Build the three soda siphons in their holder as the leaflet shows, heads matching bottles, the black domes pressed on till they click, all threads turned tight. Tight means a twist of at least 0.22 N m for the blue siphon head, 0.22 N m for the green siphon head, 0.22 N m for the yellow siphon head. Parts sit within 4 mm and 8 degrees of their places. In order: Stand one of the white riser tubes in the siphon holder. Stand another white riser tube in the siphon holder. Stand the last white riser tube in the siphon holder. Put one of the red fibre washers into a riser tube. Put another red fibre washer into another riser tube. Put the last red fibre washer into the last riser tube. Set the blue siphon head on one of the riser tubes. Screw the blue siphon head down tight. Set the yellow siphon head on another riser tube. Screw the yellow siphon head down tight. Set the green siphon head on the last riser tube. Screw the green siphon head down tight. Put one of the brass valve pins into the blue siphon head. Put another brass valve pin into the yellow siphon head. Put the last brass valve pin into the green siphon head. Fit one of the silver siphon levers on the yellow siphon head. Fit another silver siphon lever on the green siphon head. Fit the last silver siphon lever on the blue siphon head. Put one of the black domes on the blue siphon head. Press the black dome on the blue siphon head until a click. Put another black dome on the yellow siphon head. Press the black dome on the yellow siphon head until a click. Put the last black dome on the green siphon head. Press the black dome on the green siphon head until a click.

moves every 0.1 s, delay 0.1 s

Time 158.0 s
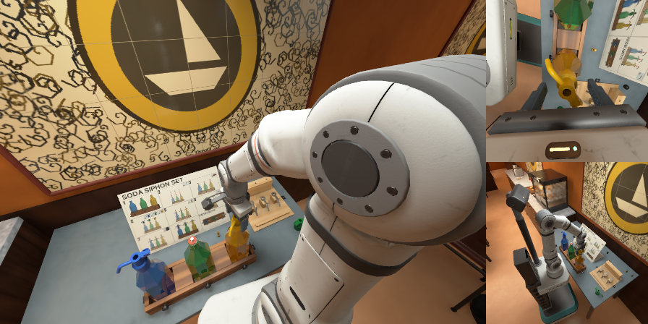C541 R495641333500600500441500581071e526518273

R500500500500500500460
R499500500500500500460
R500499500500500500466
R500499500
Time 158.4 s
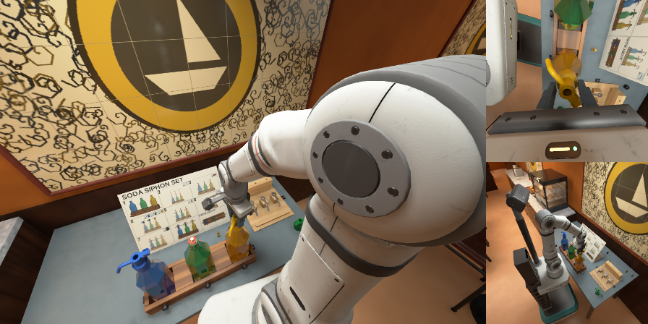C541 R495641333500600500441500581040e526518273

hold
hold
hold
hold
R501500500500512500500
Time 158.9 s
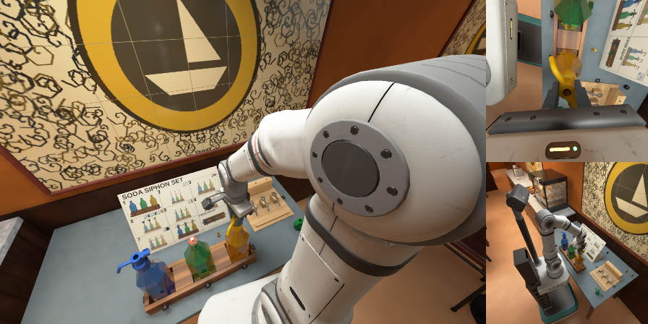C541 R495641333500600500441500581027e526518273

R501500500500523500500
R501500500500529500500
R501500500500528500500
R501500500500522500500
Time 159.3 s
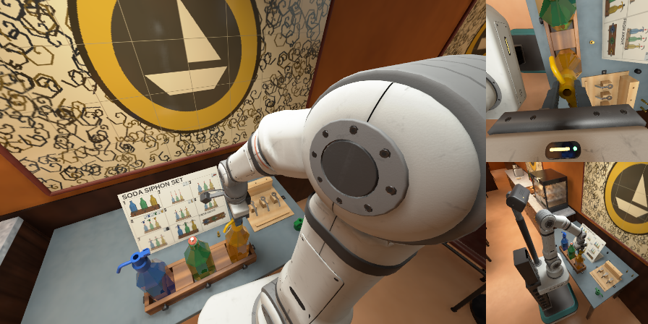C541 R495641334500600500469500595027e526518273

R501500500500515500500
R501500500500510500500
R501500500500507500500
hold
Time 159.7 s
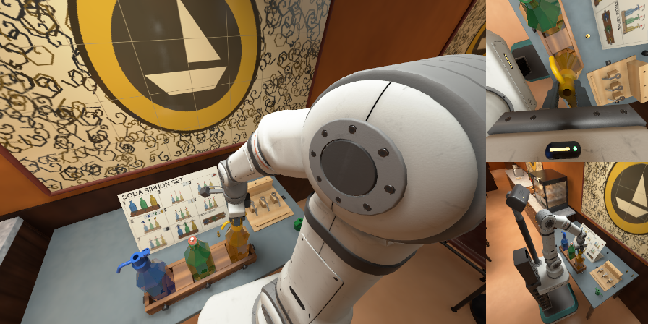C541 R495641334500600500489500599027e526518274

hold
R501500500500503500500
R501500500501506500500
R501500500501506500500
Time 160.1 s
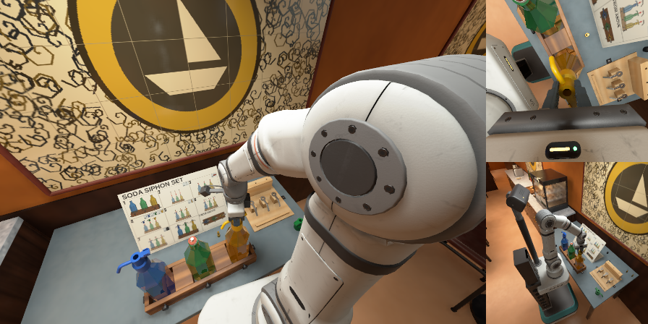C541 R495641334500600500494500600027e526518274

R501500500500505500500
hold
hold
R501500500501503500500
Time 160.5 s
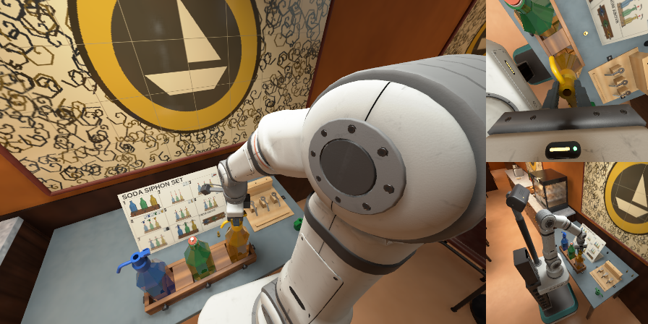C541 R495641334500600500499500600027e526518274

R501500500501506500500
hold
R501500500501503500500
hold
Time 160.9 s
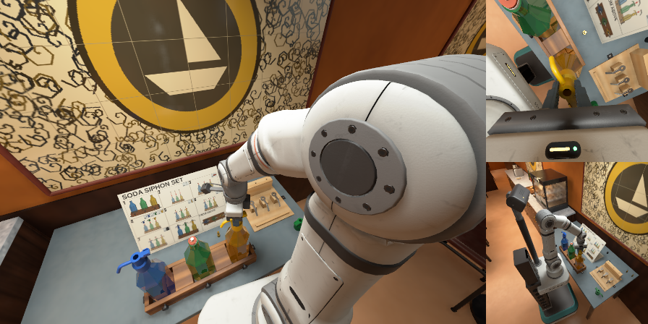C541 R495641334500600500504500600027e526518274

hold
R501500500501501500515
hold
hold
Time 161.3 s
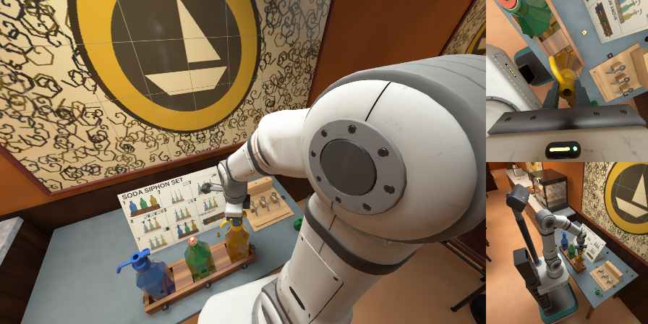C541 R495641334500600500504500600031e526518274

hold
R500498500
R500493500
R500485500500500500512
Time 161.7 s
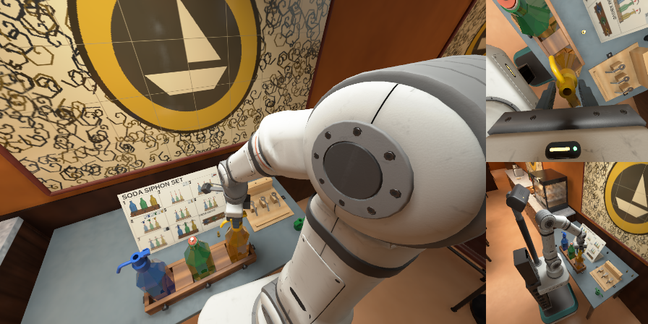C541 R495641333500600500505500600042e526518273

R503475501
R508468503500503500500
R518468507500513500500
R527474511500525500500
